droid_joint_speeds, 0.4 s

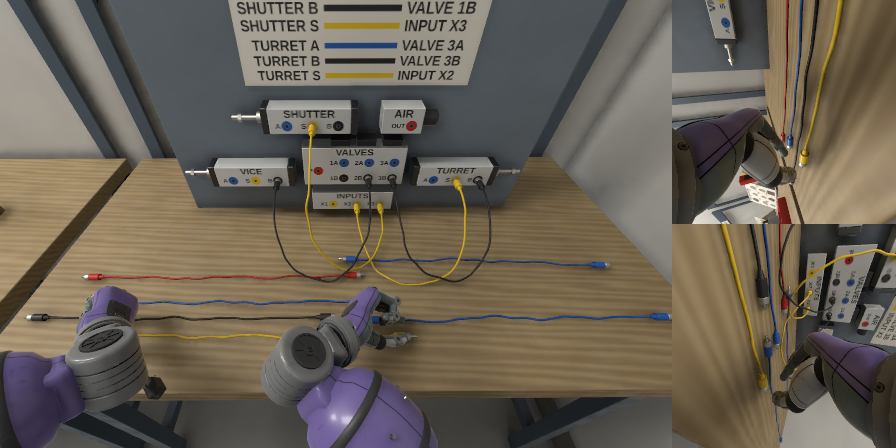R joints 34 2 -51 104 -59 -107 10, 405 -108 40, 0 -83 -56, 100 0 1, 9, tips 15 30 124, 15 64 126, 6 44 74, -10 40 66. L joints 38 65 -53 121 -15 -90 40, 409 414 39, 3 83 -56, -100 3 -1, 10, tips 16 -29 125, 15 -64 126, 7 -43 74, -10 -41 66. Torso joints 440. Base. Head 0 45. Camera 164 0 527, 71 0 -70, 0 -100 0

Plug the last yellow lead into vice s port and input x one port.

[0.00, -0.01, 0.01, -0.03, 0.00, 0.01, 0.03, 0.90, 0.000, 0.000, 0.000, 0.000, 0.000, 0.000, 0.000, 0.000, 0.000, 0.000, 0.000, 0.000, 0.00, -0.02, 0.00, -0.02, -0.01, -0.01, 0.01, 0.90, 0.000, 0.000, 0.000, 0.000, 0.000, 0.000, 0.000, 0.000, 0.000, 0.000, 0.000, 0.000, 0.000, 0.000, 0.000, 0.000, 0.00, 0.00]
